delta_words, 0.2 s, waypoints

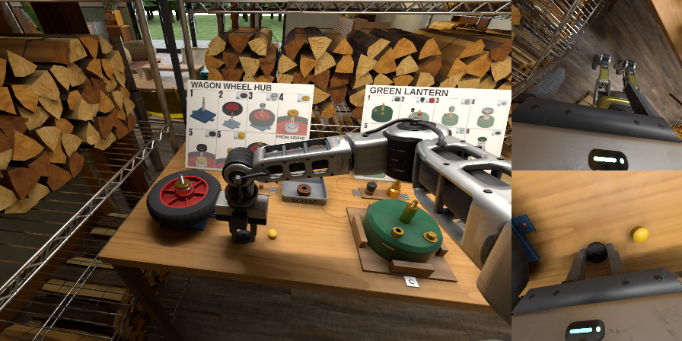R -29 459 342, 0 100 0, 99 0 -13, 35. L -293 163 21, 0 100 0, 91 0 40, 110. Base. Head -24 37. Camera 474, 0 60 80, 100 0 0

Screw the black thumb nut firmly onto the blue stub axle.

R up 10 close 10 B500500500
